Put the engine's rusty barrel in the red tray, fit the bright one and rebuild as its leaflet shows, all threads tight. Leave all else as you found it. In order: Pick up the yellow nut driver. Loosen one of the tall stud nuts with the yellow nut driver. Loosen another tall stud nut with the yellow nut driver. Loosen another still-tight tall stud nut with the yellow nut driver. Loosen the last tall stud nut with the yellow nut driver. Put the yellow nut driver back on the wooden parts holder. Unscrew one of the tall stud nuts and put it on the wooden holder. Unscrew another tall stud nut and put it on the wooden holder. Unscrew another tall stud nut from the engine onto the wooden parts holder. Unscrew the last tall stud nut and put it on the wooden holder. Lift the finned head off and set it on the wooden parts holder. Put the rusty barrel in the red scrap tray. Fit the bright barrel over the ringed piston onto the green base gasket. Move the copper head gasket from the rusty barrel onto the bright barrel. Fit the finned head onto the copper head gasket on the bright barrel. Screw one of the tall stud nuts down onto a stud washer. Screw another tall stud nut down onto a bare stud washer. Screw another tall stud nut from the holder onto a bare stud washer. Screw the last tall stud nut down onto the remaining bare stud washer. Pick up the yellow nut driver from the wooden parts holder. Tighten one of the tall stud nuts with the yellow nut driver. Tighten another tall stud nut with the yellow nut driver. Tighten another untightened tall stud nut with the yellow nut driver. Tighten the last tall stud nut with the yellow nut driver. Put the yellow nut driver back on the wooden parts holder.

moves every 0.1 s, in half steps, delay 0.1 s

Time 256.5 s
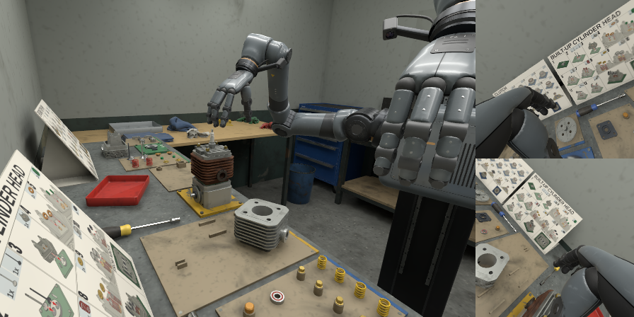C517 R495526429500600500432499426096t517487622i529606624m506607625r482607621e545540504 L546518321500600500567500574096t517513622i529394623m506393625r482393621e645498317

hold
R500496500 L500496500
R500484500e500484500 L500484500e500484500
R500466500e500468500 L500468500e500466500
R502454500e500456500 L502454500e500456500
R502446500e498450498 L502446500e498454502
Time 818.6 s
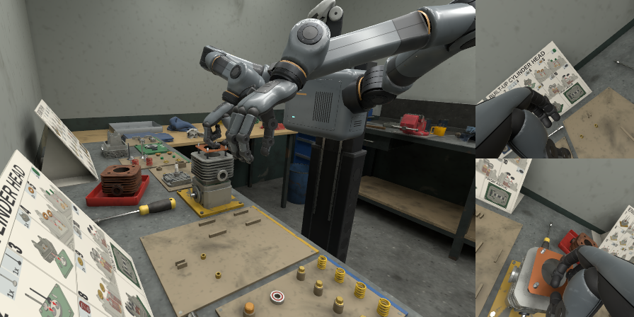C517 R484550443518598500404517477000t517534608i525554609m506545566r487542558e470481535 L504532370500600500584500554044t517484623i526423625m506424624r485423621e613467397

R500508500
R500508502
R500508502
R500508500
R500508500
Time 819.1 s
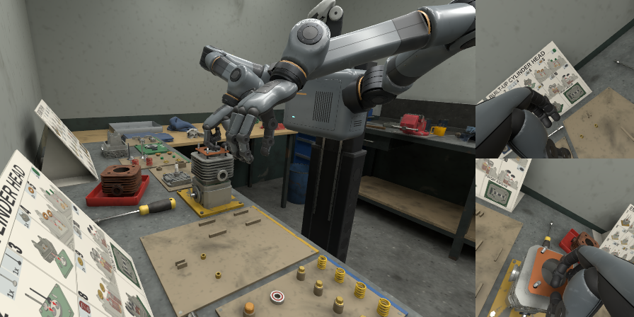C517 R484553444518598500404517477000t517534608i525554609m506545566r487542558e470482534 L504532370500600500584500554044t517484623i526423625m506424624r485423621e613467397

R500506500
hold
hold
hold
Rt501502499i500498499m500499501r500500501
Rt501499500i500503500m500499504r500499504
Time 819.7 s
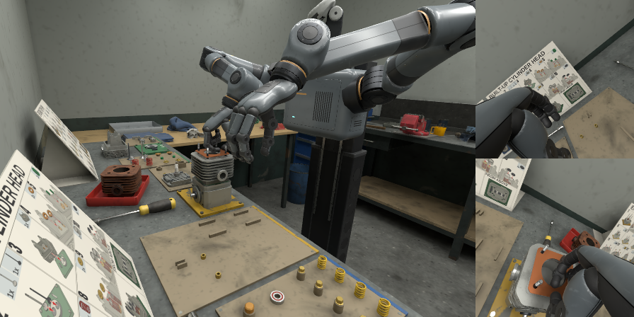C517 R484554443518598500404517477000t517534608i525554609m506545566r487542559e470482534 L504532370500600500584500554044t517484623i526423625m506424624r485423621e613467397

Rt501495500i501508500m500500506r500498507
Rt500494501i501509500m500500506r500499507
Rt500494500i501508500m500500505
Rt500497500i500504500r500500502
Rt500499500m500500502r500500501
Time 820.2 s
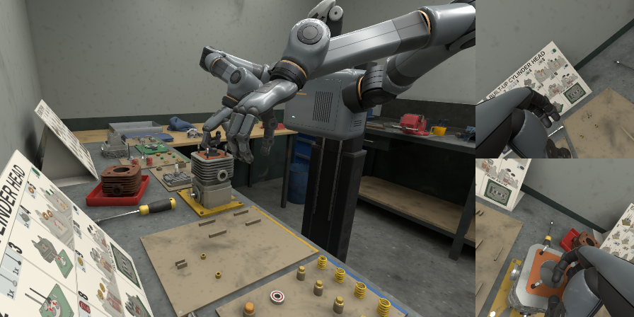C517 R484554444518598500404517477010t517528608i526565609m506544575r487540567e470482534 L504532370500600500584500554044t517484623i526423625m506424624r485423621e613467397

hold
Ri500499500r500500501
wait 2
R500484500
R500462500
R498440502
R495430506500496500500r500500499
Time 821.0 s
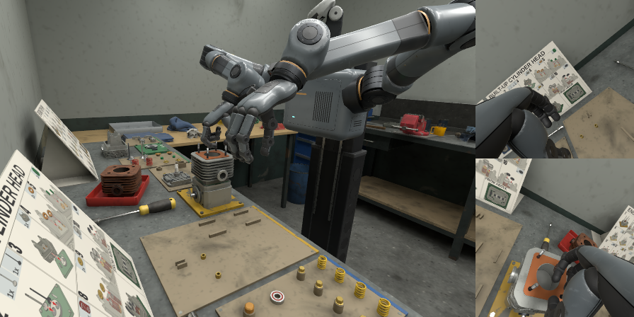C517 R484548443518598500404517477010t517528608i526564609m506544575r487540567e470481535 L504532370501600500584500554044t517484623i526423625m506424624r485423621e613467397

R468448527500488506500
R440474549499480510500e501492580
R423492563497474512500e502502600
R417498567497472512500e509508604
R417502567499472512500
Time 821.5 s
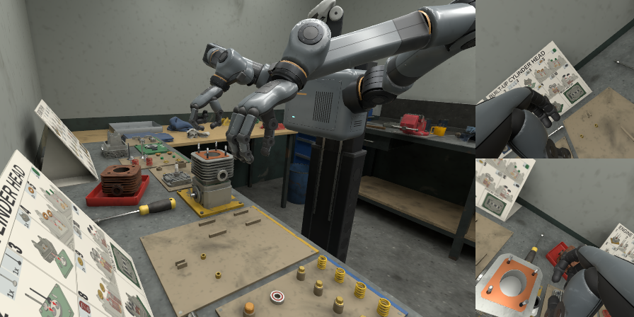C517 R468539456508600501409508459010t517528608i526564609m506544575r487540566e472478557 L504532370500600500584500554044t517484623i526423625m506424624r485423621e613467397

R421506565499472512500
R427524560499478510500
R432542554499486508500
R440556547498492504500
R451562538
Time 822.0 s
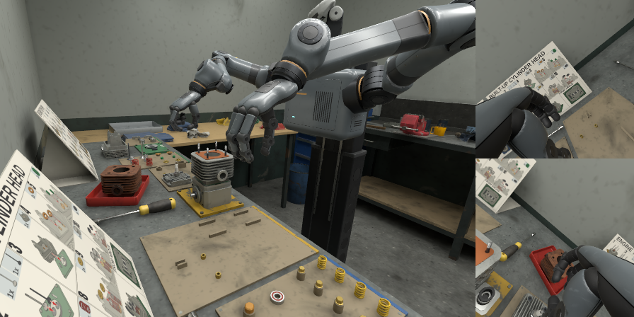C517 R450545471500600501417500444010t517528608i526564609m506544575r487540566e476482574 L504532370500600500584500554044t517484623i526423625m506424624r485423621e613467397

R466552527
R479536516
R491518509
hold
hold
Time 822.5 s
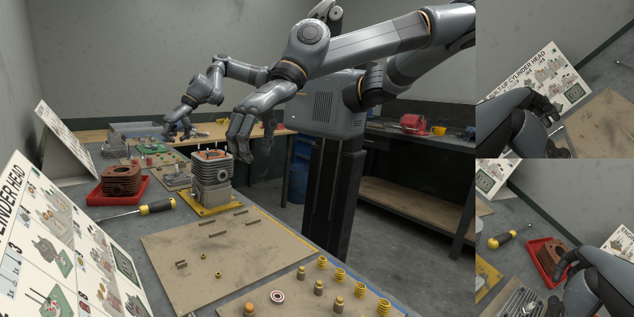C517 R443556477500600501418500443010t517528608i526564609m506544575r487540566e477486579 L504532370500600500584500554044t517484623i526423625m506424624r485423621e613467397

hold
Rt500499501i500503502m500500501
Rt499488510i501518507m500504511r500500506
Rt498465514i503538507m500527534r500510529
Rt499446502i505553498m500565536r497548547
Rt501450489i504542493m500578519r494575534
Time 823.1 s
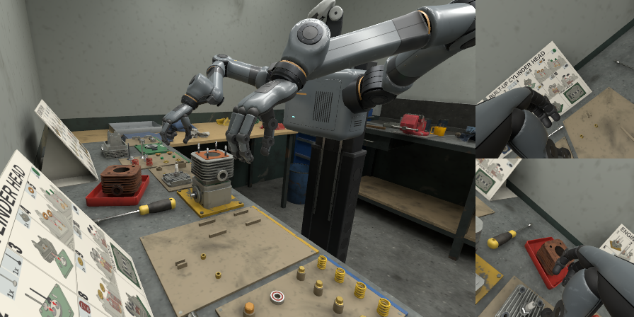C517 R443555477500600501418500443076t515494622i529602617m506571610r487552599e477486579 L504532370500600500584500554044t517484623i526423625m506424624r485423621e613467397

Rt502470485i503527490m500556500r494573509
Rm500525493
Rt500496496m500510495r498517493
Rr499510494
hold
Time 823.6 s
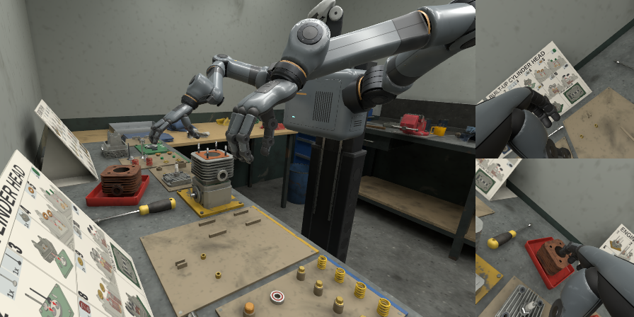C517 R443555477500600501418500443096t517464607i532629607m506629609r480625607e477486579 L504532370500600500584500554044t517484623i526423625m506424624r485423621e613467397

R500510500t500505503i499494505m500494505r501496505
R500528500t500508508i499489509m500488510r501489509
R500552500t500512509i499488509m500488509r501488510e491510489
R500572498i500496503m500498502r500495503
R498582498t500505503m500501499r500497502
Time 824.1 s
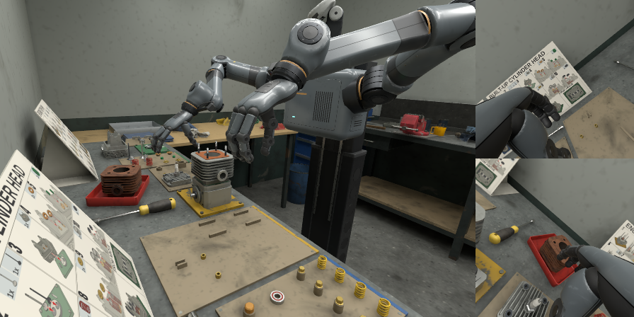C517 R443566476499600501418500443096t517474615i530618616m506619617r481618614e475489576 L504532370500600500584500554044t517484623i526423625m506424624r485423621e613467397

R500588500t500498499i500499501m500498501r500497502
R500576500t500499500i500496503m500495504
R500556502t500501499
R500532502t500502500i500497502
R502512500t500501500
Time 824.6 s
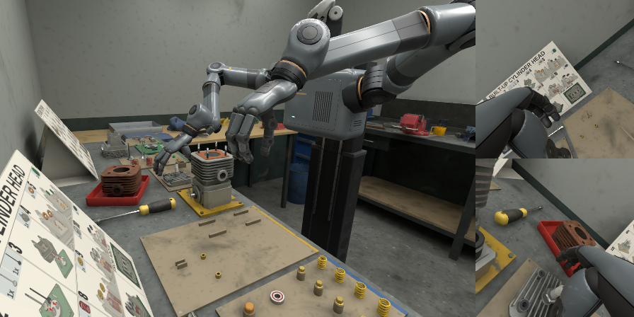C517 R443583477500600501418500443096t517476616i530616618m506617619r481616616e472496573 L504532370500600500584500554044t517484623i526423625m506424624r485423621e613467397

Rt500501500
hold
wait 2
R500512498m500499500r500499501
R500526498t500503502i500498501m500498501
R500532500498502498500t500501501
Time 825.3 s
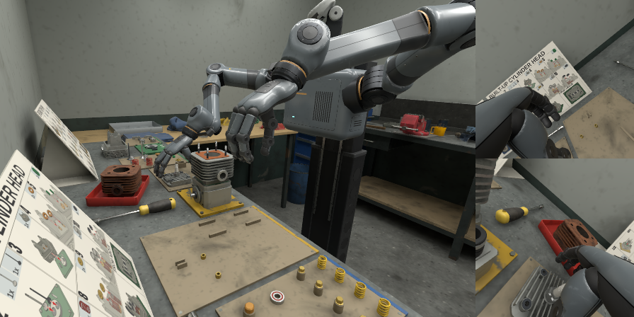C517 R443585476500600501418500443096t517479617i530615618m506616620r481615617e471498572 L504532370500600500584500554044t517484623i526423625m506424624r485423621e613467397

R502528500t500504502i500498501e495506492
R500516500500500500500t499500500i500500501e497504490
Rt500499500i500501500e500500496
R502500500
hold
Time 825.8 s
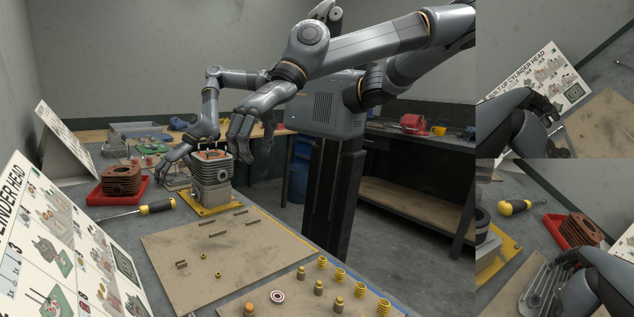C517 R443591476500600500417500444096t517480618i530614620m506614621r481615617e471500570 L504532370501600500584500554044t517484623i526423625m506424624r485423621e614468397

Rt500504502i499495503m500497502r500495502
Rt500509504i499490505m500491504r501490504
Rt500513505i498485505m500488504r501487503
Rt500511504i499486503m500488502r501489502
Rt500509502i500502499m500489500r501490500
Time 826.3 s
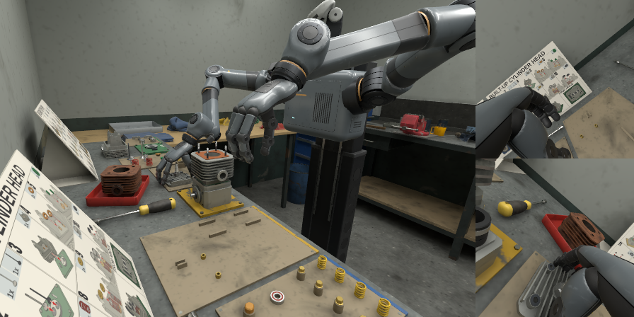C517 R443590476500600500417500444096t517489622i529602624m506605624r482603621e471499570 L504532370500600500584500554044t517484623i526423625m506424624r485423621e614468398

Rt500501500i500498501m500499500r500495500
Rt500513503i499489503m500497501
Rt500526503i499480503m500492501r500495501
Rt500532503i499480503m500491501r500494501
Rt501532503i499481502m500486500
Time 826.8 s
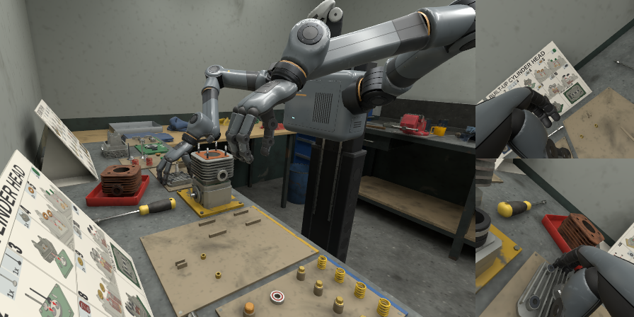C517 R443590476500600500418500443093t517491623i528600625m506602625r483599621e471499570 L504532370500600500584500554044t517484623i526423625m506424624r485423621e614468398

Rt501535503i498478501m500485500
hold
Rt502535503
R502500502e498494498 Le498488498
R502492502e500490500
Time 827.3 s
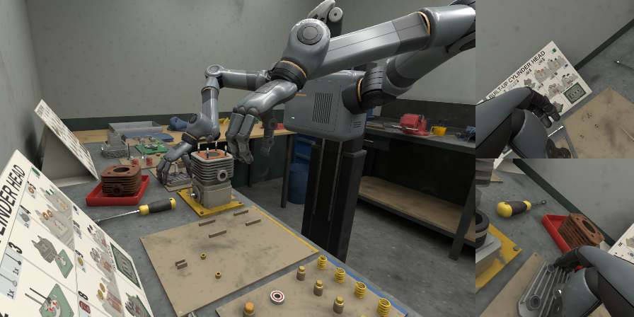C517 R443590476500600500418500443091t516493623i528599624m506601625r483600621e471499570 L504532370500600500584500554044t517484623i526423625m506424624r485423621e613467397

R502480500e502488504
R502466500e505484508
R504452498
R506434496t503534503m500489500r500493501
R507418491
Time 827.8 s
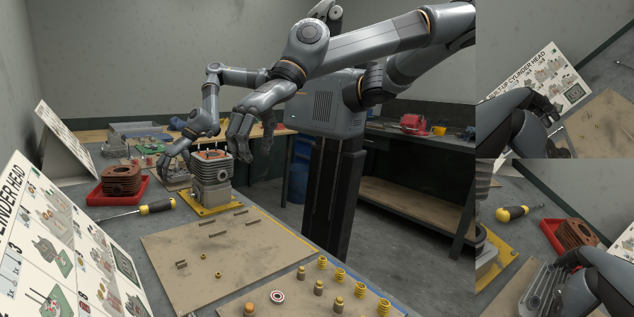C517 R443583476500600500417500444090t516492623i528599624m506600625r483599621e472494572 L504532370500600500584500554044t517484623i526423625m506424624r485423621e613466397

R507406489500502500500
R509402489
R511400489
R515400489e512462505
R522406480e508464495
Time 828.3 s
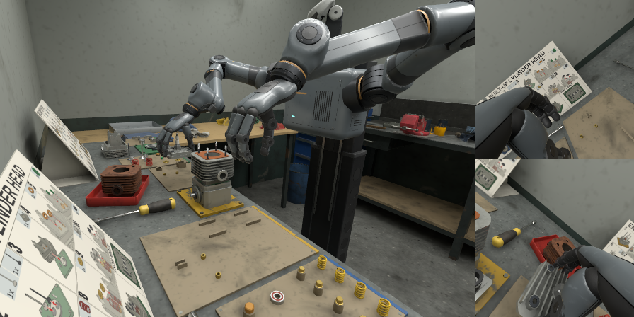C517 R445557473500600500417500444090t517492623i528599624m506599625r483599621e476484575 L504532370501600500584500554044t517484623i526423625m506424624r485423621e613466397

R532412469500502500500e501472484
R545430458e493478468
R552448451e489482459
R558468445e485484443
R561484441e485486435
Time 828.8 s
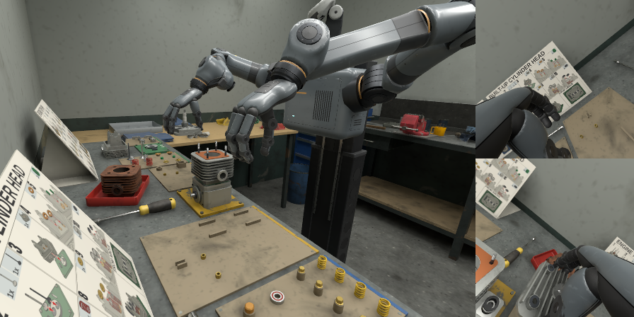C517 R456539463501600499416500445090t517492623i528599624m506599625r483599621e474479566 L504532370501600500584500554044t517484623i526423625m506424624r485423621e613466397

R563494441
R561498443
R548498456t501534503i499478501r500493501
R532496471
R515496487
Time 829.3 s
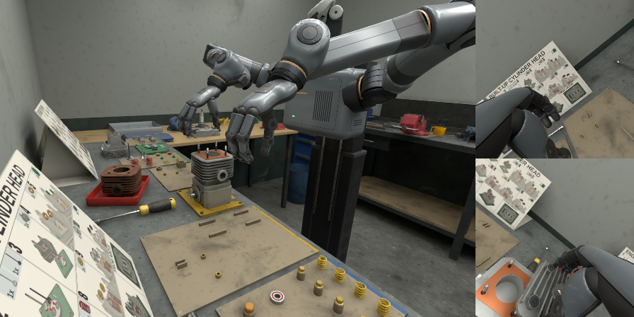C517 R471538448501600500416500445090t517492623i528599624m506599625r483599621e471477551 L504532370501600500584500554044t517484623i526423625m506424624r485423621e613466397

hold
hold
hold
R509498489502500500500
R516500479504500500500t500534503i499479502r500494501
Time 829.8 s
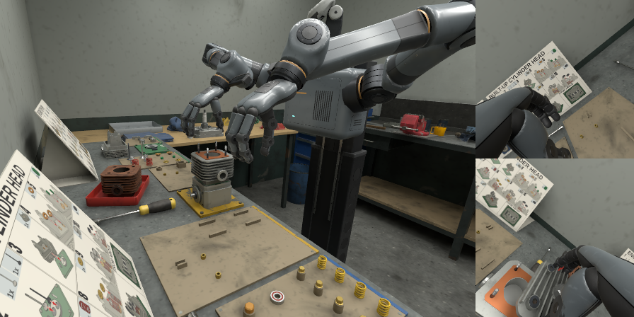C517 R472538447501600500416501445090t517492623i528598624m506599625r483599621e471477549 L504532370501600500584500554044t517484623i526423625m506424624r485423621e613466397

R522500470504500500500
R523500466504500500500
R523502468504500500500e504492455
R520504474504500498500
R513508485
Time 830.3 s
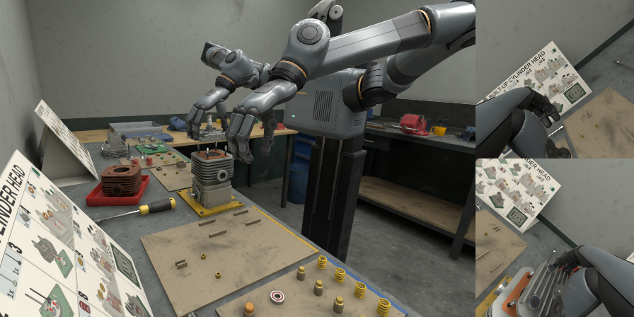C517 R478539439502600504416504445090t516492623i528599624m506599625r483599621e471476537 L504532370501600500584500554044t517484623i526423625m506424624r485423621e613466397

R506510496
R500508500
hold
Rt502533503i499479501r500494501
Ri499479501r500494501
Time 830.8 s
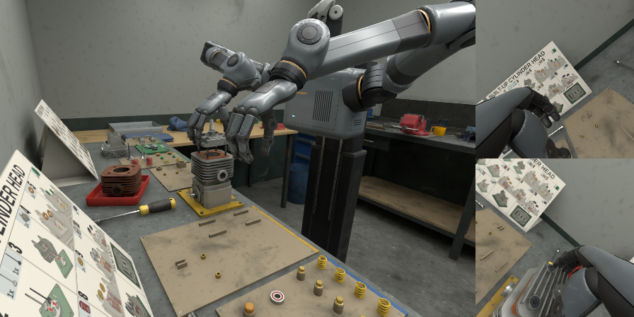C517 R479541437503600504416505445090t516492623i528599624m506599625r483599621e471477536 L504532370501600500584500554044t517484623i526423625m506424624r485423621e613466397

Ri499479501r499494501
R502502502i499479502r499494501
R502506502i499479502r499494501
R500508500i499479502r499494501
R500508500i499479502r499494501
